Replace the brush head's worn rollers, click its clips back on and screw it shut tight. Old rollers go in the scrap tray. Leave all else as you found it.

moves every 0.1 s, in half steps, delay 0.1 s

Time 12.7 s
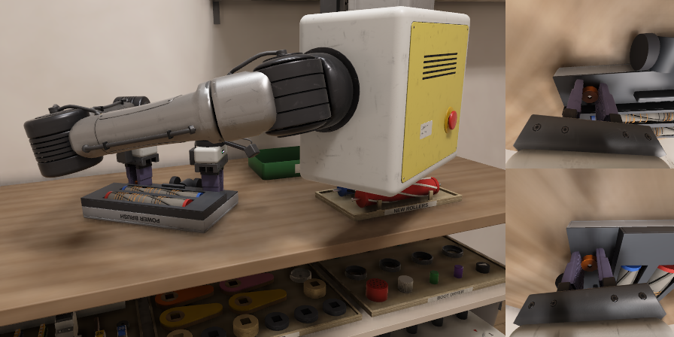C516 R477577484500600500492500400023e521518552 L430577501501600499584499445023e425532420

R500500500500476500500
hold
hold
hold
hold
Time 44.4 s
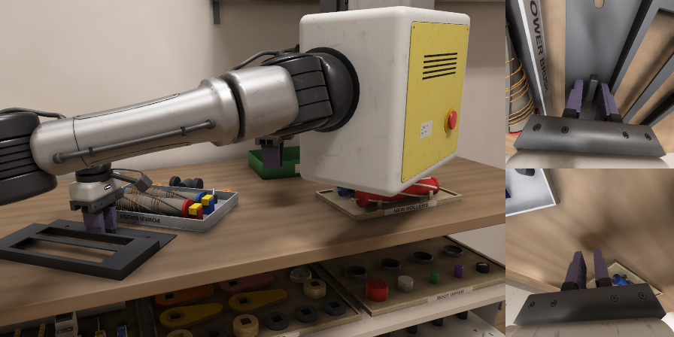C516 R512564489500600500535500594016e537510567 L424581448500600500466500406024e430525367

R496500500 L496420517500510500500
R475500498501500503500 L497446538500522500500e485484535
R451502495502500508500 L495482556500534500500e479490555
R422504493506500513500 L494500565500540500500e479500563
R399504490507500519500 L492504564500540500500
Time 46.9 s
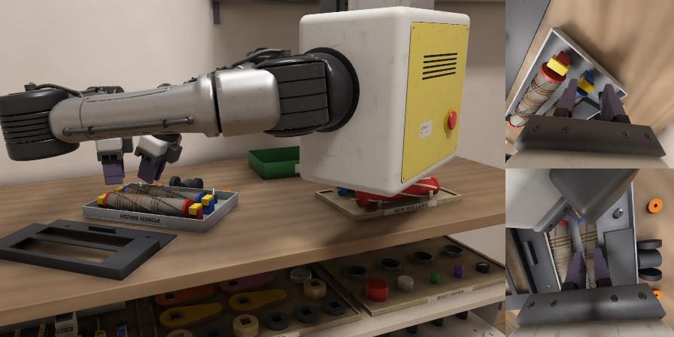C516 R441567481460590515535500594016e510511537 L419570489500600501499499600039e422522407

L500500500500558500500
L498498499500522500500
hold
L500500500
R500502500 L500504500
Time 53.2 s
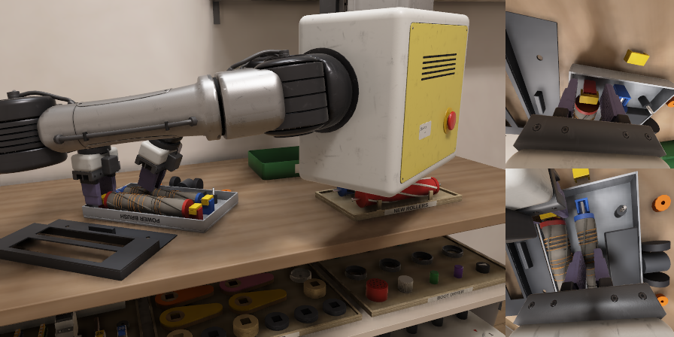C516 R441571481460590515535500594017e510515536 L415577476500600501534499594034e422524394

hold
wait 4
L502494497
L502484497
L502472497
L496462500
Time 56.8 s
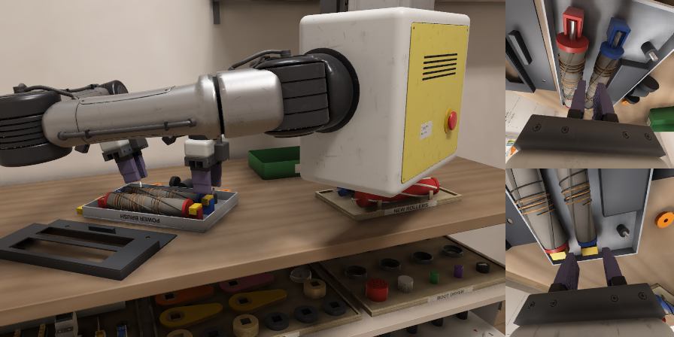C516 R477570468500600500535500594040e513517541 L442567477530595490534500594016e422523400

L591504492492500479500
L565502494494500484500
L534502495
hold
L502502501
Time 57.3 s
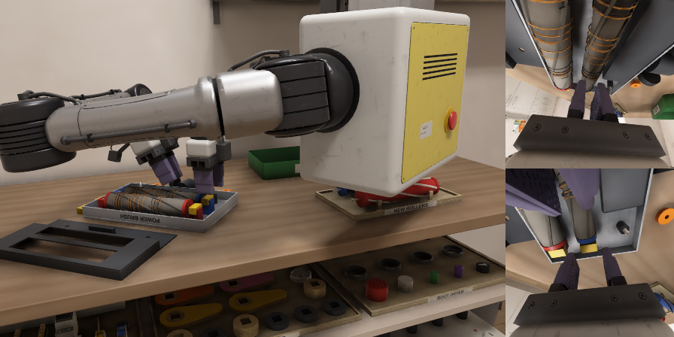C516 R477570468500600500535500594040e513517541 L456567475540590485534500594016e422525401

hold
hold
L500500500
L497500501
hold
L499500502
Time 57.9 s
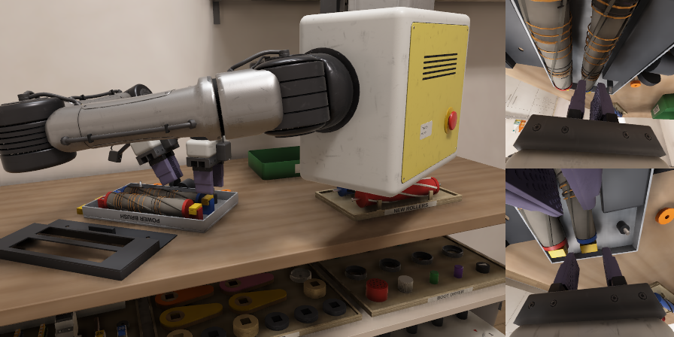C516 R477570468500600500535500594040e513517541 L456567475541590485534500594016e422525402

hold
hold
R501520498 L500512500
R501536498 L500524500
R503538499 L500528500
R500526500 L500524500
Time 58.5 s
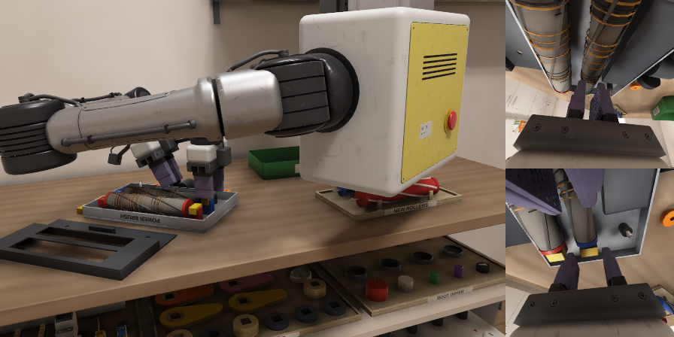C516 R477575467500600500535500594040e513520541 L456570475541590485534500594016e422527402

R499514502 L500524500
L500528500
L500528500
R502500501500500500460
R502500501
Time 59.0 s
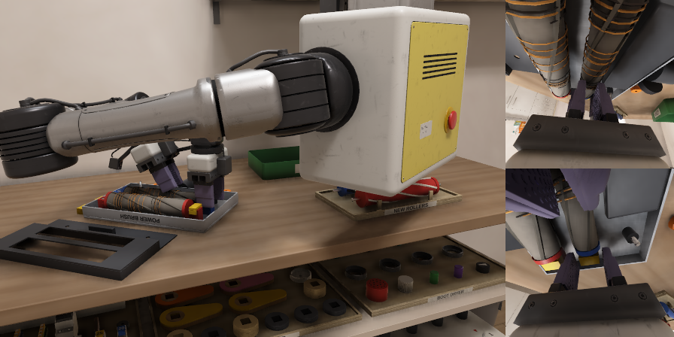C516 R477578467500600500535500594040e513521541 L456571475541590486534499594016e422527402

hold
hold
hold
hold
hold
hold
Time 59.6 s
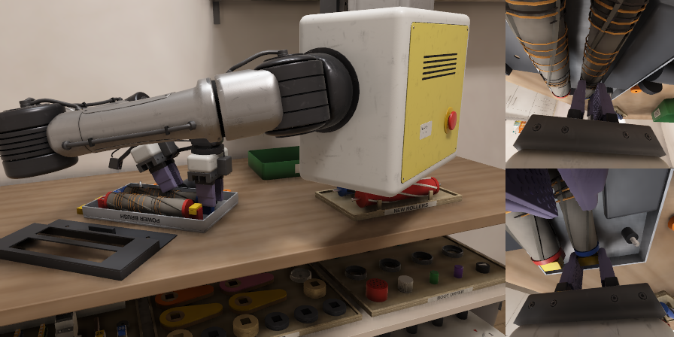C516 R477578468500600500535500594027e513522541 L456571476541590485534500594016e422527402

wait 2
R501490498
R501480498
R501470498
R507468500
R535476494
R562484488
R571508486e505498508
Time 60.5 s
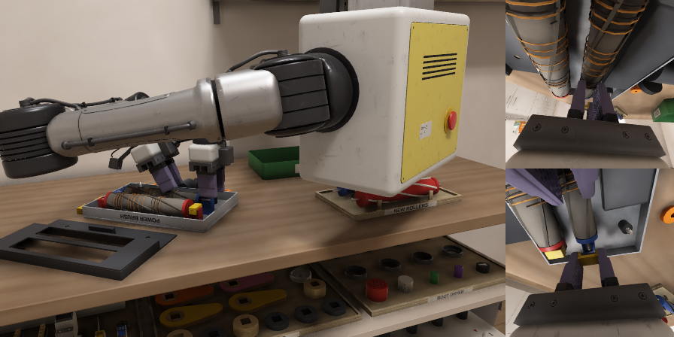C516 R482571466500600500535500594027e514518542 L456571476541590486534500594016e422527402

R559534490 Le501508498
R535554494
R513562499
R502552501
R500532500500500500512
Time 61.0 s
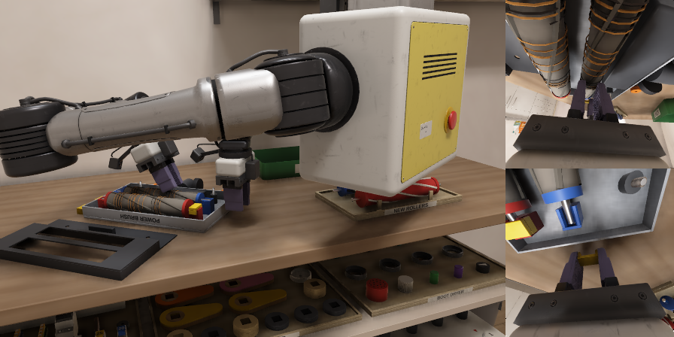C516 R492583464500600500535500594027e514525542 L456571476541590486534500594016e422527402

R502516501
hold
hold
hold
hold
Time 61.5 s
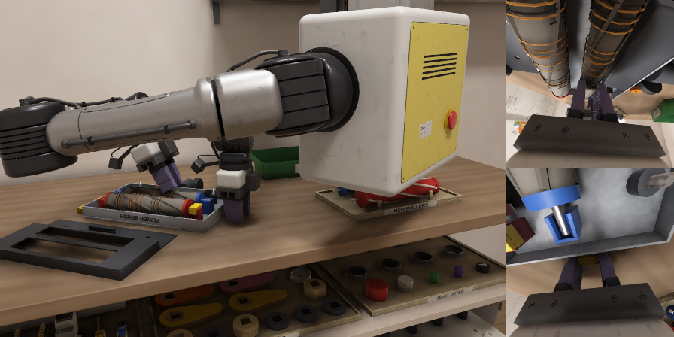C516 R492586464500600500535500594038e514526542 L456571476541590486534500594016e422527402

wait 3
L501528498
hold
hold
R503476502
R500452500
R487434494
R470434483
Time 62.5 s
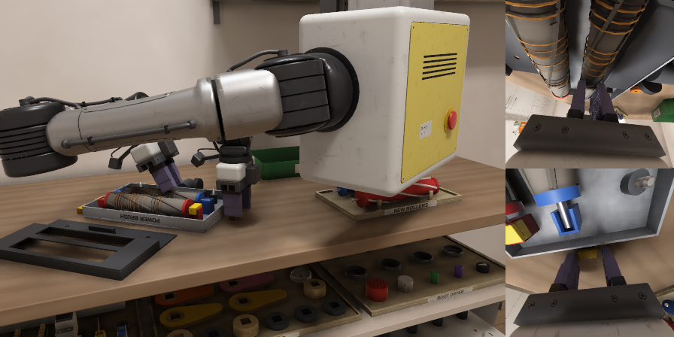C516 R491579464500600500535500594039e514521542 L456571476541590486534499594016e422527402

R441456470
R420486458
R426512460
R446528473
R473532487
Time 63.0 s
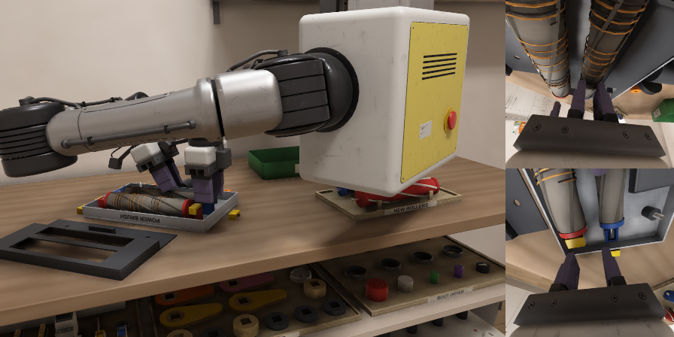C516 R476572456500600500535500594039e508519531 L456571476541590486534499594016e422527402

R492528497
R500518500
R502508501
hold
R503500502500500500461
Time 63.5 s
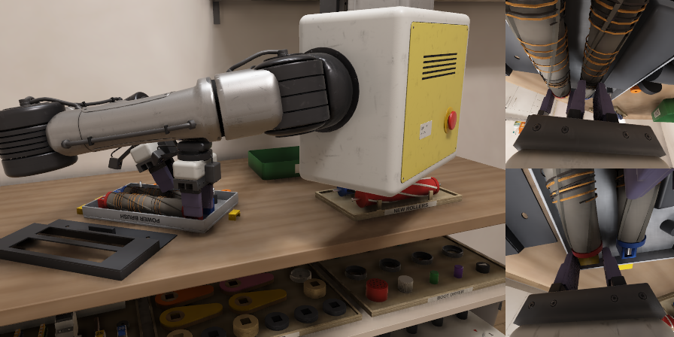C516 R472577454500600500535500594039e507522528 L456571476541590486534499594016e422527402

hold
R502500501
hold
hold
hold
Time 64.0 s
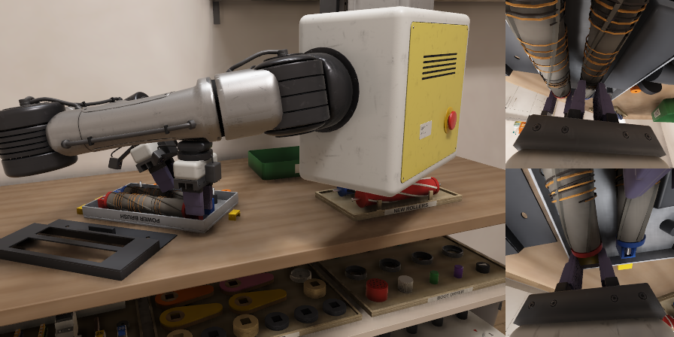C516 R473577455500600500535500594027e507522528 L456571476540590486534499594016e422527402

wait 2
R502492501
R502484501
R502474501
R507462500
R531472492e501480506
R558486483e501486503
R564510482
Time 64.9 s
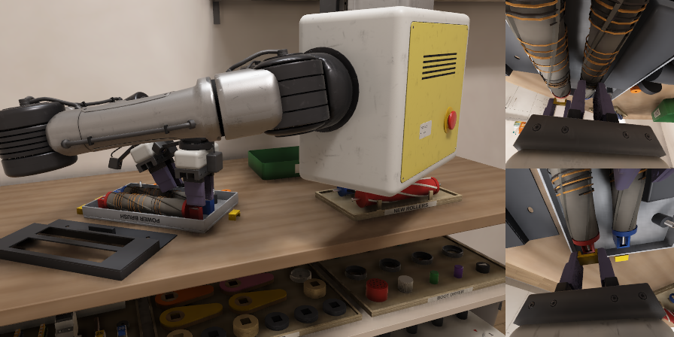C516 R475572454500600500535500594027e507519529 L456571476541590486534499594016e422527402

R554536487
R531556492
R512562496
R503550499
R502532501500500500512
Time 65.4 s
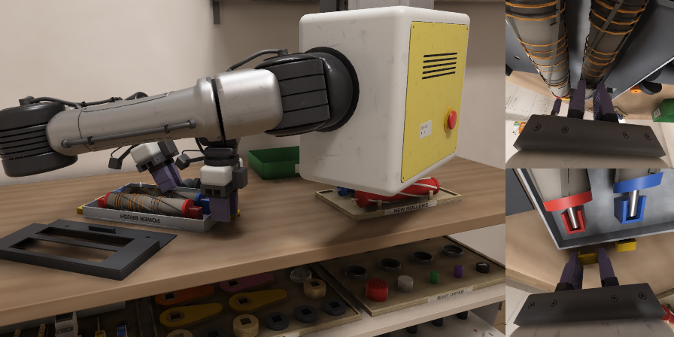C516 R486583451500600500535500594027e507525529 L456571476540590486534499594016e422527402

R502516501
hold
hold
hold
hold
hold
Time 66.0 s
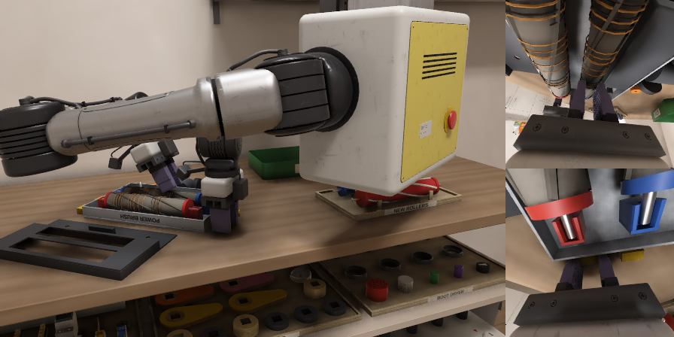C516 R486585451500600500535500594029e507526529 L456571476540590486534499594016e422527402

hold
hold
R502500501
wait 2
R502482501 L501508498
R502462501 L497488501500500500523
R500438500 L469474511502500504500
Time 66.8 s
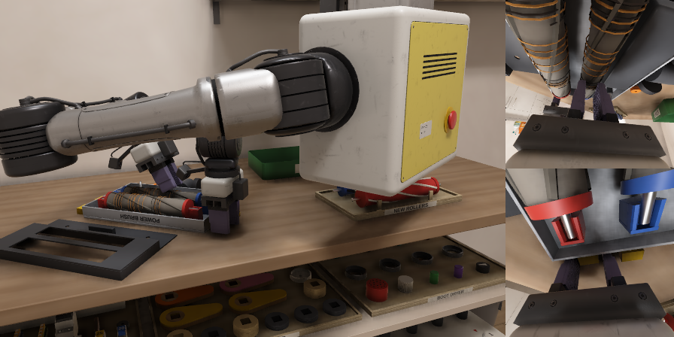C516 R486584451500600500535500594039e507526529 L456571476540590486534500594016e422527402

R496426500500500500512 L436468526504500512500
R474432507 L412478537506500516500
R451452516 L406492540507500519500e498478525
R434476522e498480496 L404498538507500519500
R428494523e497490493 L404498538507500519500
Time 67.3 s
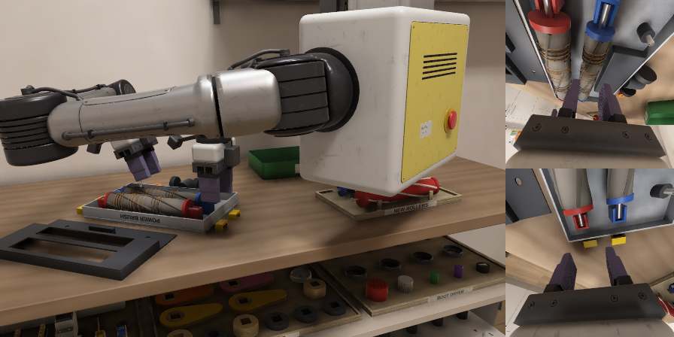C516 R479567453500600500535500594051e507516529 L436566483529595490534499594039e422521407

R439502518e497496493 L403498540507500519500
R456504512 L402498542506500520500
R479502508 L403498540506500520500
L405498541509500520500
L406498540509500520500
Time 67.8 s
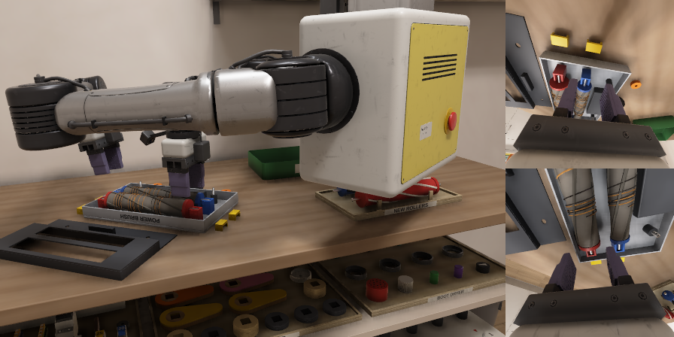C516 R467567457500600500535500594051e506516528 L413565493515599495534500594039e422520415

L410498537507500519500
L430498529505500515500e507486540
L452498519504500509500e507492526
L475498510503500507500e503496514
hold
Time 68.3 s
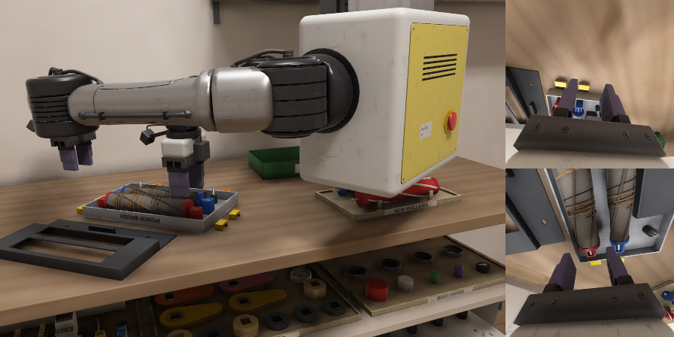C516 R467567457500600500535500594051e506515528 L392564501501600500534500594039e424518426

hold
hold
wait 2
R498502499
hold
hold
